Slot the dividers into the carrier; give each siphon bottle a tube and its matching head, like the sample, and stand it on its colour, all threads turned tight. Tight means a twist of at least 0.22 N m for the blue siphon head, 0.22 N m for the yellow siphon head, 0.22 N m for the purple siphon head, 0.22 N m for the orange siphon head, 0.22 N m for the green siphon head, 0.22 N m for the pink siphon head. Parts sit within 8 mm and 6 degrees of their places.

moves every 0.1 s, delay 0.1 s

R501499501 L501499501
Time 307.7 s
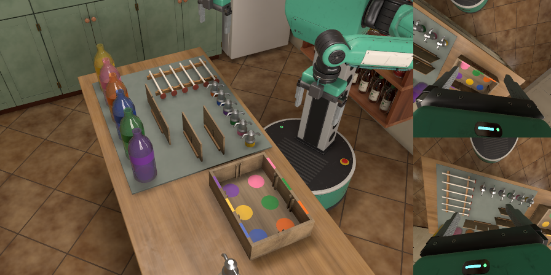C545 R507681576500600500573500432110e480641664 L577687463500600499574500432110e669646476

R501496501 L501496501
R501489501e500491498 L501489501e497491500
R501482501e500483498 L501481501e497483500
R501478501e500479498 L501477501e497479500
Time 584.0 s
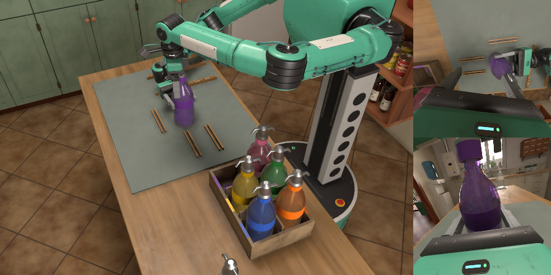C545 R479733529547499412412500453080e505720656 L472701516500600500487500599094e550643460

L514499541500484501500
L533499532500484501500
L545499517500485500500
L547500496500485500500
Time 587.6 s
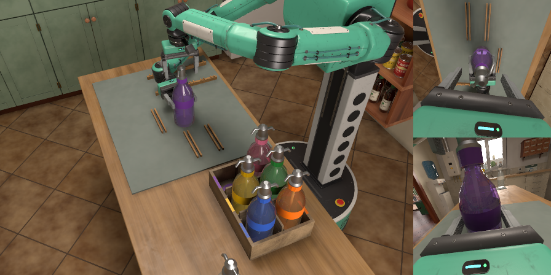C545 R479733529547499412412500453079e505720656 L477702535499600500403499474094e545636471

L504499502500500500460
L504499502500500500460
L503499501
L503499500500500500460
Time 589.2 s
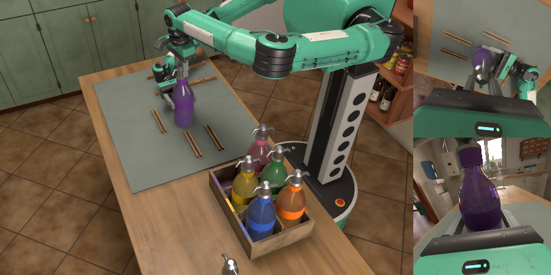C545 R479733529546499411411500454079e505720656 L478703535499600500448499585027e545642469

L502500500500510500500
hold
hold
R502499500500498501521 L502499500
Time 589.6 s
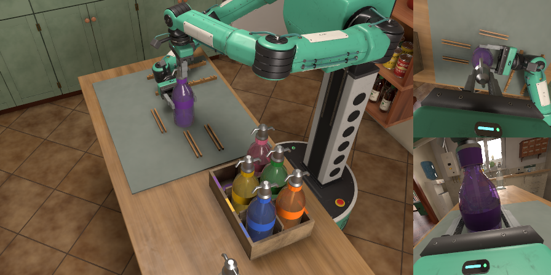C545 R479733529546499411411500454079e505720656 L478703536499600500460500591027e545642469

L502498500
hold
R501500502 L501496499
R499499505 L502491499
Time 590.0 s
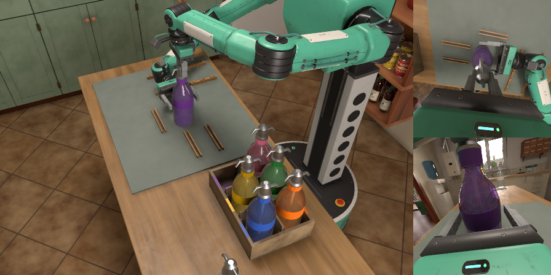C545 R479732529547499412412500453100e505720656 L478703536499600500461500592027e545642469

R497497510 L503482497
R492493519 L505469494
R487489528e497488515 L507458489e508479494
R483483535 L513459475500502501500e515479483
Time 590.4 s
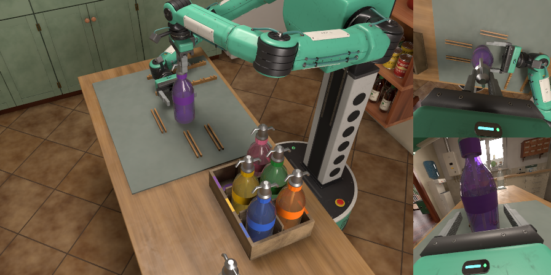C545 R476731536547499412412500453100e505719659 L479695534499600500461500592027e546639469

R482478538 L520465461500503501500e523484470
R482474538 L525473450500503501500e528490463
R483474535 L527476447500503500500e532493462
R487479526 L527479447500503500500e534496463
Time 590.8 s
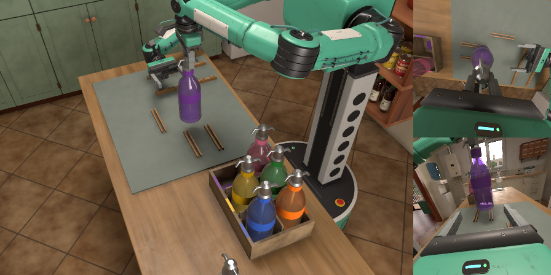C545 R467722552547500412412500453100e504711668 L486682517499600500465500594027e555632457

R492487517 L527482447500503500500e536498464
R498494508 L527485446500503501500e538501465
L528489444500503501500e539503467
L528493444500503500500e540506469
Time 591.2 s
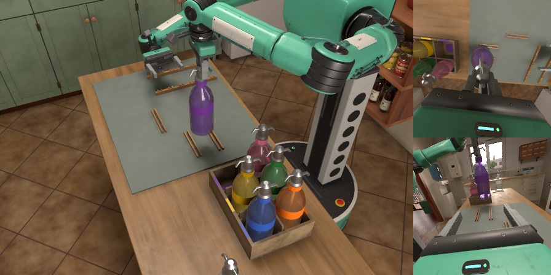C545 R464718558547500412412500453100e504707673 L497676494498600500469500595027e571631441

L528496444500503500500e539507473
R501499500 L528498445500503500500e540509475
L527498446500503501500e539510478
L527498447500503500500e538510481
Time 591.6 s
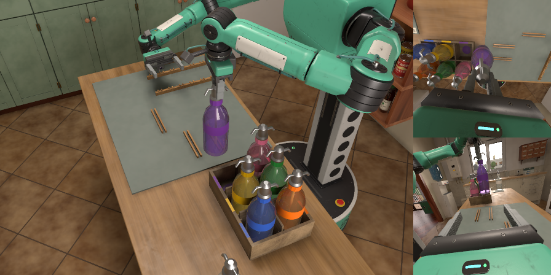C545 R464718558547499412412500453100e504707673 L509675470498600500473500596027e589634428

L526498450500503500500e536510484
L519497463e525506490
L512497477500501501500e514503495
L506497490
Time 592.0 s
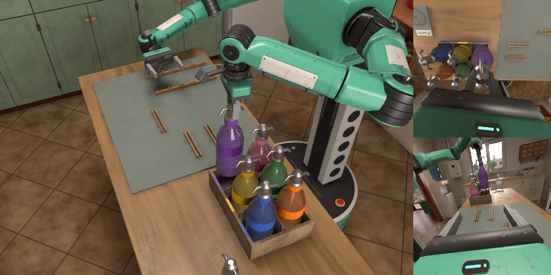C545 R464717558547500412412500453100e504707673 L517676452498600500476500597027e604638421

L503497498
hold
L502496501
hold
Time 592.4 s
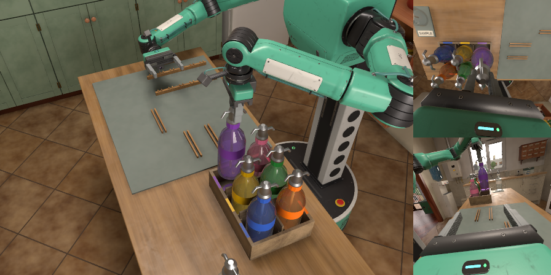C545 R464718558547499412412500453100e504707673 L518676449498600500477500597027e607638420

hold
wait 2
R501499502 L500497502
L500497503
hold
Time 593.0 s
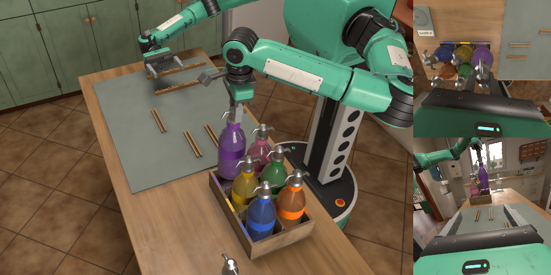C545 R464718558547500412412500453100e504707673 L518676449498600500477500597027e607638420

hold
R502499501
hold
L501497501500501500500
L502499501500503500500
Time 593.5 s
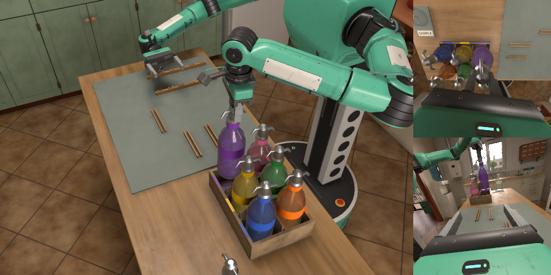C545 R464718558547499412412500453100e504707673 L518676450498600500477500597027e607638420

L503503501500504500500
L504508501499506500500
L503516502499505500500
L502525502500503500500
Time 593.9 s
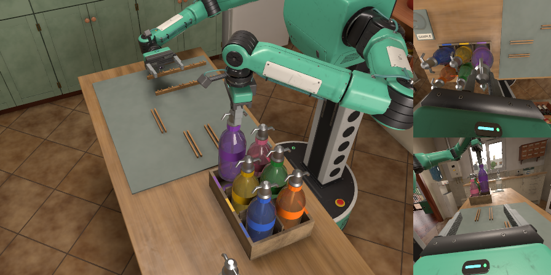C545 R464718558547500412412500453100e504707673 L519679450498600499484501599027e607639420

L502532501
L502538500500500499500
L502535500e497512499
L502526501e496508500
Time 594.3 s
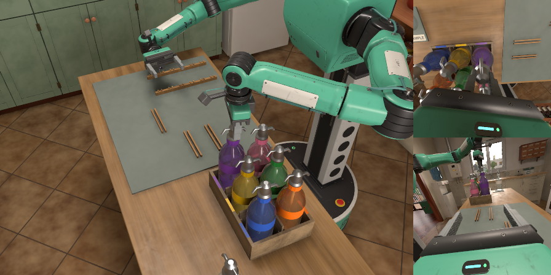C545 R464718558547500412412500453100e504707673 L519693450498600499485500599027e608645419

L502515501e497506500
L501507501e498503500
L501502501
hold
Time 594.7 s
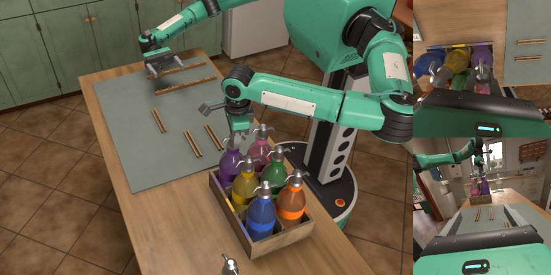C545 R464718558547500412412500453100e504707673 L519702450499600499485500599027e608648418

hold
hold
hold
L502502501500500500540
L502501501500500500540
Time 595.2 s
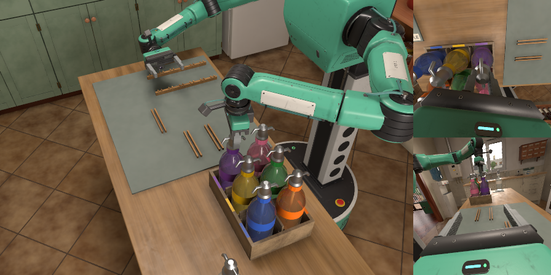C545 R464718558547499412412500453100e504707673 L519702450499600499485501599027e608648418

L501500501500500500540
L500496500500500500532
L501491500
L502485501
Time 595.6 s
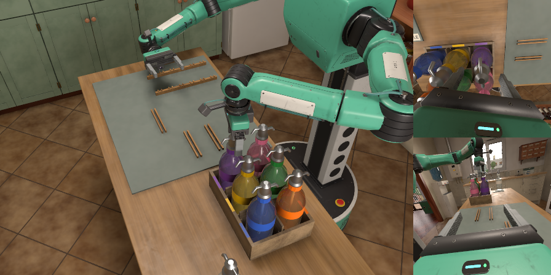C545 R464718558547499412412500453100e504707673 L519702450499600499485501599084e607648418

L503474502
L506464505
L516461515
L528464524
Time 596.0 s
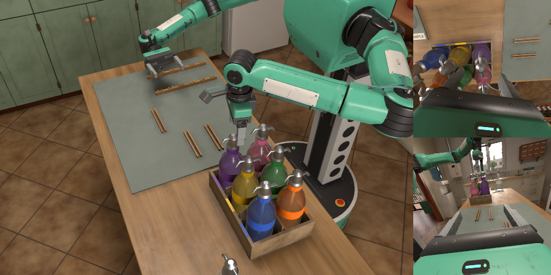C545 R464718558547499412412500453100e504707673 L521690452499600499485501599084e608645419

L534468529e514488499
L534472530e513487500
L526480524
L517487515
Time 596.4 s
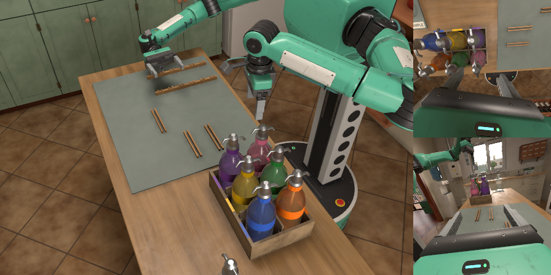C545 R464718558547499412412500453100e504707673 L534677463498600499485501599084e614639418

L508494507
L503498503501500500500
hold
hold
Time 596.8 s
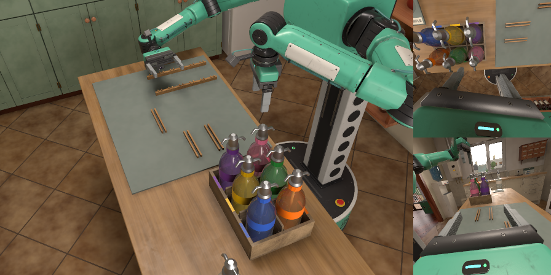C545 R464718558547499412412500453100e504708673 L537675466499600499485500599084e616638418

hold
hold
L501499500
L501499499
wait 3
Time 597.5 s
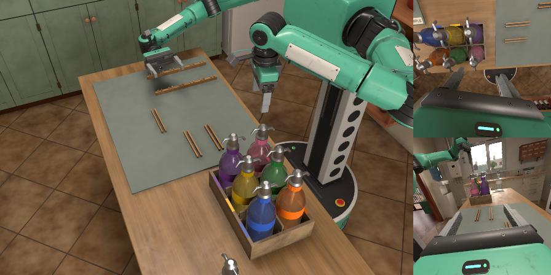C545 R464718558547499412412500453100e504708673 L537675466499600500485500599084e616638418

hold
hold
hold
hold
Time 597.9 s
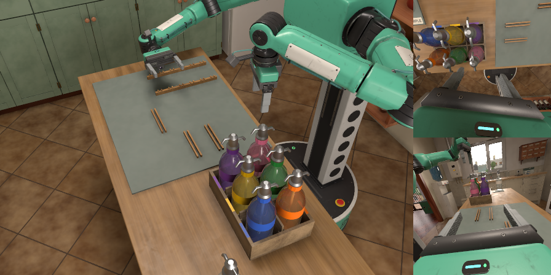C545 R464718558547499412412500453100e504708673 L537675466499600500485500599084e616638418

hold
hold
hold
hold
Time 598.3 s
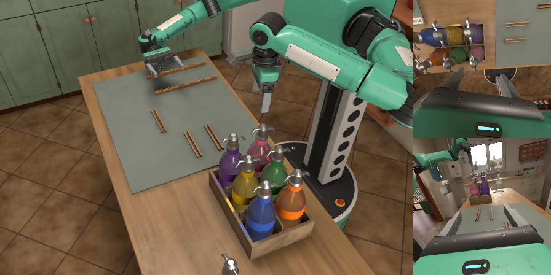C545 R464718558547499412412500453100e504708673 L537675466499600500485500599084e616638418

done
